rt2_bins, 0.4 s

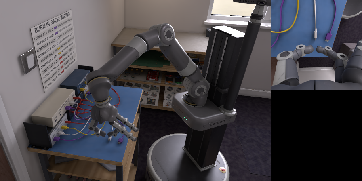R 625 131 56, -9 5 -99, -87 49 10, 7, tips 0 -22 159, 30 125 157, 0 8 160, -30 125 157. Base. Camera 811 855 756, -34 -78 -52, -92 38 3

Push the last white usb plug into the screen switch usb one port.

0 116 125 123 128 128 128 254 128 133 128 128 128 128 128 128 128 128 128 128 128 128 128
